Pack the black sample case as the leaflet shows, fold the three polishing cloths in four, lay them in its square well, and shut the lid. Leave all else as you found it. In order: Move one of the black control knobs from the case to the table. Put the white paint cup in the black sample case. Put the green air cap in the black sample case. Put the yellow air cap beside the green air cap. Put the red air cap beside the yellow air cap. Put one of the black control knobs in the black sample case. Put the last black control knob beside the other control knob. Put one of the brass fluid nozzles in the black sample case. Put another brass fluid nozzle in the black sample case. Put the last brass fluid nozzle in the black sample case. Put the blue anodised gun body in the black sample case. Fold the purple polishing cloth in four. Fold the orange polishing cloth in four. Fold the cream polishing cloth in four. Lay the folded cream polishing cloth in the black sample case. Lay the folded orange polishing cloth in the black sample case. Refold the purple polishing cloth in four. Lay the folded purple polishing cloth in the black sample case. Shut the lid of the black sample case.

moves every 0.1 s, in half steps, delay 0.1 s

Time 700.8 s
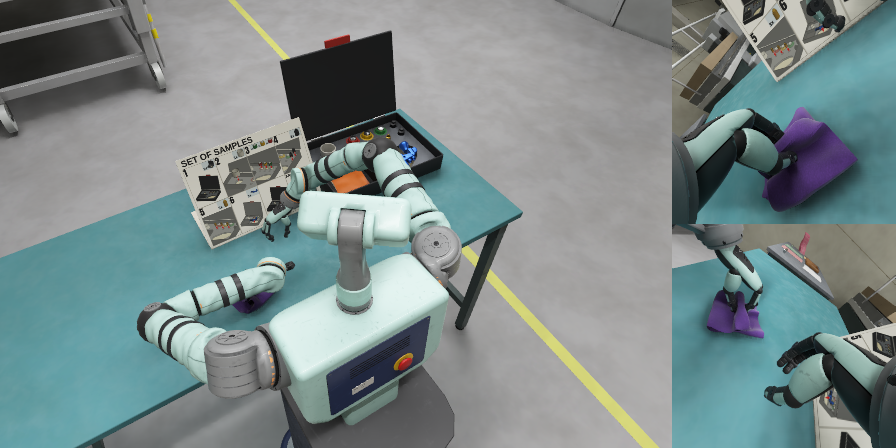C548 R454775483505598483404500472030t512518604i517561605m504560605e527688476 L438787442501600504583501445000t513467603i518454605m503453605e398734384

L501502497
hold
hold
hold
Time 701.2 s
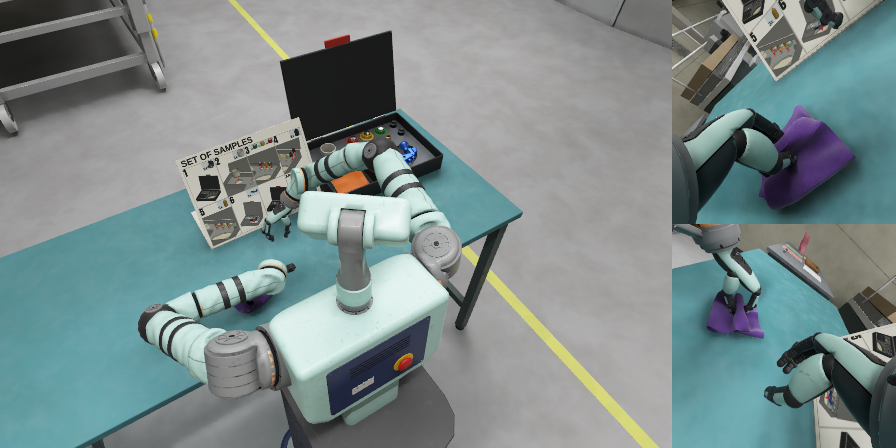C548 R454775483505598483404500472030t512518604i517561605m504560605e527688475 L438789442500600505583502445000t513467603i518454605m503453605e398735383

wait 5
L501500497
hold
hold
L502498499
